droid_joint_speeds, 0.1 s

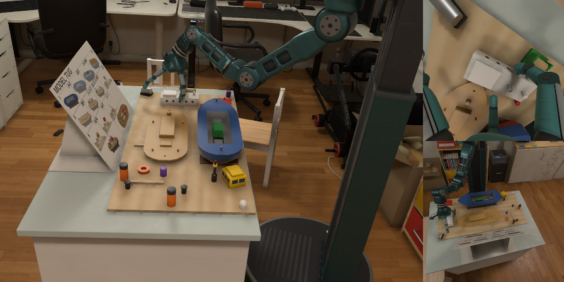R joints 15 41 79 21 -85 151, 626 -108 56, 0 0 -100, -95 -31 0, 128, tips 0 -116 131, 44 25 153, -43 25 152. Torso joints 568. Base. Camera 105 1292 716, 21 -84 -51, -96 -28 6

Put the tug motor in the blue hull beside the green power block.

[0.00, 0.10, 0.09, 0.00, -0.18, 0.07, 0.13, 0.000, 0.000, 0.000, 0.000, 0.000, 0.000, 0.000, 0.000, 0.000, 0.000, 0.000, 0.000, 0.00]
